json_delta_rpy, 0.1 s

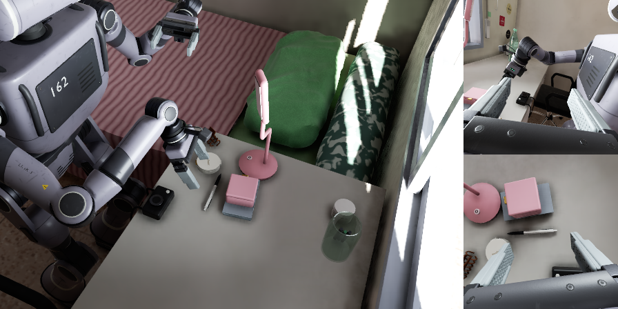R 485 13 128, 41 8 -91, 18 -98 -1, 94. L 287 260 302, 20 -98 -7, -98 -20 4, 94. Camera 807 -664 1027, -22 63 -74, 92 38 5

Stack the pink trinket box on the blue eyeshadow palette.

{"done": true}
